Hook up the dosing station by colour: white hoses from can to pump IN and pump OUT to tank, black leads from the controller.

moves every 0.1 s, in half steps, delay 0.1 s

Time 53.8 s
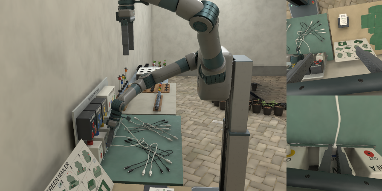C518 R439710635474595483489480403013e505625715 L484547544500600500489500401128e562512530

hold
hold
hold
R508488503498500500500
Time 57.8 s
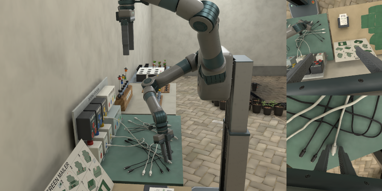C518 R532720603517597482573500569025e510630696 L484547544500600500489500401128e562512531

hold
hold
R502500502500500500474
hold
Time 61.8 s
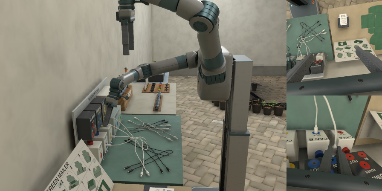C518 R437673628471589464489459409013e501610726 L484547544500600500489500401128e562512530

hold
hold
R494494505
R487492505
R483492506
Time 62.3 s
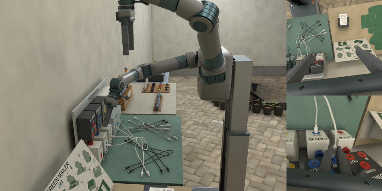C518 R437673628471589464489459409013e501610726 L484547544500600500489500401128e562512530

R484494504
R484496504
R484498504
R477498507500502504500
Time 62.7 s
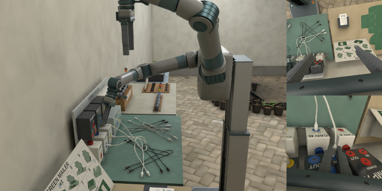C518 R434672629472589464489459409013e500610725 L484547544500600500489500401128e562512530

R465496508501504506500
R457496509501504508500
R453496509
R453496509
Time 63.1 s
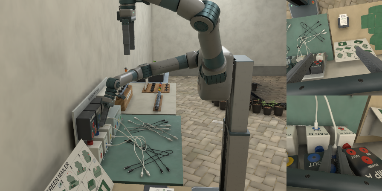C518 R432672629472589464489460409013e500610722 L485547544500600500489500401128e562512531

R459496508e499492494
R481496506497502506500e499492510
R496496504496502504500
R502496504
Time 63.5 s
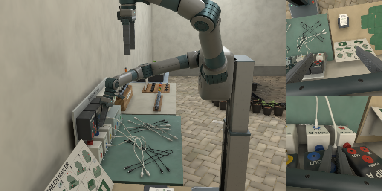C518 R431672629473589464489460409013e500609720 L485547544500600500489500401128e561512531

R506496503498500502500
hold
hold
hold
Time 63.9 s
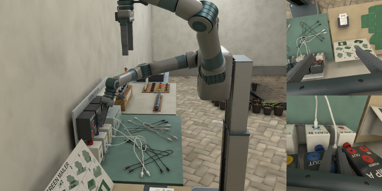C518 R431672629472589464489459409013e500609723 L483547544500600500489500401128e561512531

hold
hold
hold
R504496504500500500512
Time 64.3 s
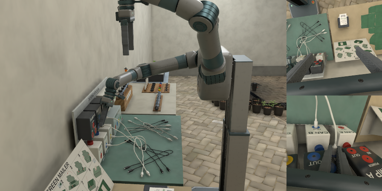C518 R431672629471589463489459409013e500609723 L483547544500600500489500401128e562512530

hold
hold
R504496502
R513486511
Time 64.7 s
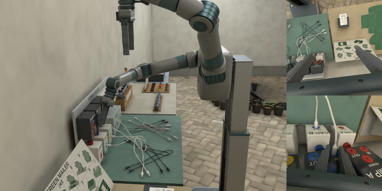C518 R431672629471589464489459409025e500609723 L484547544500600500489500401128e562512530

R529466527
R546454557
R560456588502498502500
R566468612504496502500
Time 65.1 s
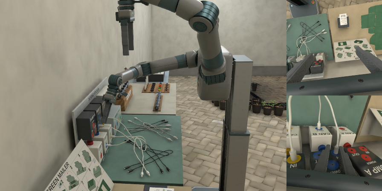C518 R436667634471589464490459409025e500607730 L483547544500600500489500401128e562512530

R570480625e528490632
R568488629504496502500e536492633
R568492631504496500500e542490628
R568492631504494502500e550492625
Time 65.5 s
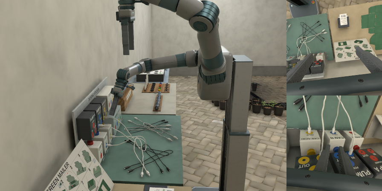C518 R447664655470589465492461408025e504605751 L484547544500600500489500401128e562512530

R568492631504494502500e558492625
R569494633506492501500e563490620
R569498633506492503500e571492617
R567502634509490505500e576492612
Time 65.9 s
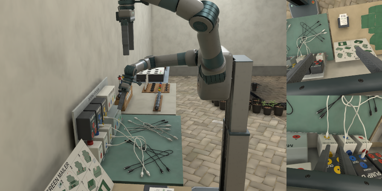C518 R457663676470589466496464407025e514604773 L484547544500600500489500401128e562512530

R566506632509488505500e582492606
R566508632511488507500e590490605
R566510632511486509500e597492600
R566512632513484511500e603490596
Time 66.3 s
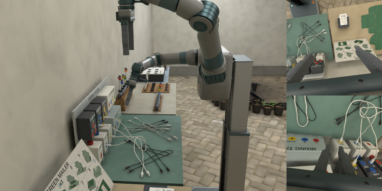C518 R468664698468589469503468405025e528602792 L484547544500600500489500401128e562512530

R564514632513484511500e610492591
R564516630513482513500e616488584
R562518628513480513500
R562520628514480515500
